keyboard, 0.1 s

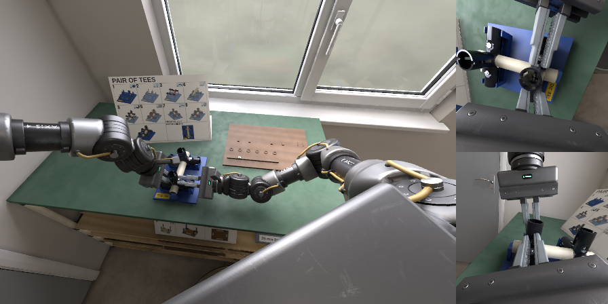R -169 573 337, -99 0 12, 11 -40 91, 10. L -225 572 344, 12 96 24, -12 26 -96, 8. Base. Camera 655, 0 77 63, 100 0 0

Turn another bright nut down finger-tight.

R> w1 k12 j1 x1 L> x8
